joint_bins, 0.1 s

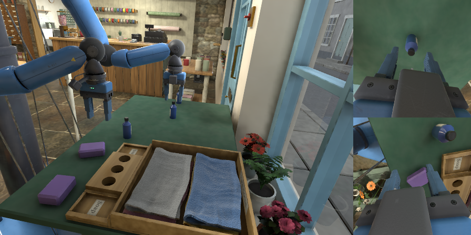R joints -31 -6 120 0 -113 -58, 339 -58 886, 0 0 -100, 100 -1 0, 58. L joints 2 20 86 0 -106 -92, 555 233 882, 0 0 -100, -100 0 0, 57. Torso joints 717. Base. Camera 706 -673 1189, -13 91 -40, 98 17 6

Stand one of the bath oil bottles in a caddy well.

128 134 122 128 128 128 156 128 128 125 128 132 128 153 128 128 128 128
